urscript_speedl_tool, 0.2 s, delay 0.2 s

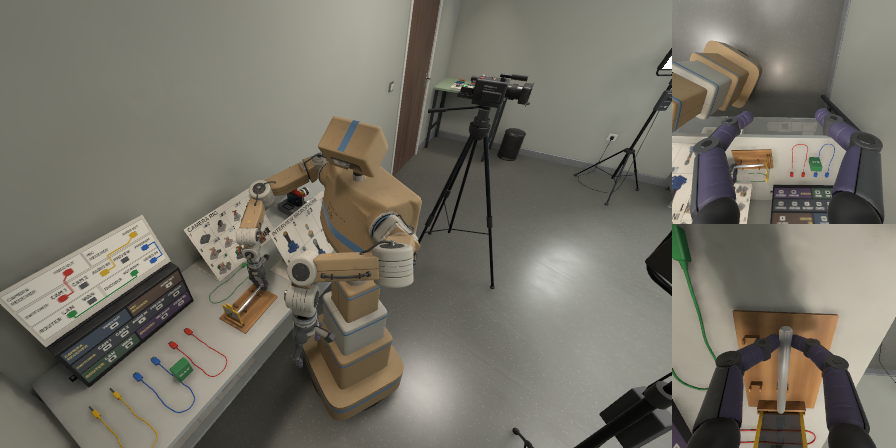R -350 1132 946, 0 100 0, 87 0 -49, 7, tips 0 -11 145, 0 13 146. L -79 836 473, 0 100 0, -48 0 -87, 73, tips 0 45 146, 0 -45 147. Base. Camera 2033, 0 63 78, 100 0 0

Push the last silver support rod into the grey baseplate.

speedl(in_tool([0.038, -0.221, -0.065, -0.04, 0.00, -0.09]), a=5) # right
rq_move(255) # right
set_thumb([0.000, 0.000, 0.000]) # right
set_index([0.000, 0.000, 0.000]) # right
speedl(in_tool([0.000, 0.000, 0.000, 0.00, 0.00, 0.00]), a=5) # left
rq_move(106) # left
set_thumb([0.000, 0.000, 0.000]) # left
set_index([0.000, 0.000, 0.000]) # left
set_base([0.000, 0.000, 0.00])
